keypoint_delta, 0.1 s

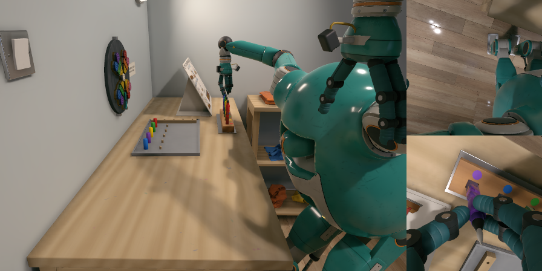R 110 308 1453, 1 100 -4, 46 -4 -88, 5, tips 0 -12 145, 12 7 145, -12 13 147. L 238 132 433, 0 100 0, -25 0 97, 126, tips 0 75 145, 12 -74 147, -12 -74 147. Base. Camera 441, 0 35 94, 100 0 0

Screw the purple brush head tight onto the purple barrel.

R503501499506500501487500506t500511495i500497499m500485494 L500500500 B500500500
